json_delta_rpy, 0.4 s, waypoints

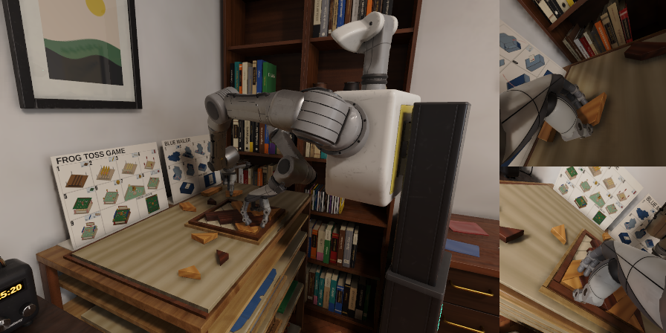R 363 125 60, 4 1 -100, 97 25 4, 36, tips 14 24 134, 26 77 135, 7 77 135, -11 44 71. L 722 -119 39, 3 -2 -100, -76 65 -3, 39, tips 14 -22 134, 26 -77 136, 7 -77 135, -11 -44 65. Base. Camera -177 790 449, 63 -74 -22, -76 -65 1

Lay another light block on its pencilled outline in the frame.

{"right": {"position": {"x": 5.4, "y": -9.5, "z": 27.0}, "rotation": {"roll": 0.1, "pitch": 0.0, "yaw": 4.0}, "thumb": {"thumb_x": 0.4, "thumb_y": -0.6, "thumb_z": 0.0}, "index": {"index_x": 0.0, "index_y": 0.1, "index_z": 0.0}, "middle": {"middle_x": -0.1, "middle_y": -0.7, "middle_z": -0.1}, "ring": {"ring_x": 0.0, "ring_y": 0.0, "ring_z": 0.1}}, "left": {"position": {"x": -0.5, "y": 0.4, "z": 23.1}, "grip": 0.23, "thumb": {"thumb_x": 2.0, "thumb_y": -21.0, "thumb_z": -5.0}, "index": {"index_x": -1.2, "index_y": 10.3, "index_z": -2.1}, "middle": {"middle_x": -0.4, "middle_y": 10.4, "middle_z": -3.0}, "ring": {"ring_x": 0.0, "ring_y": -1.3, "ring_z": -4.0}}, "base": {"forward": 0.1, "left": 0.0, "turn_left": 0.0}}
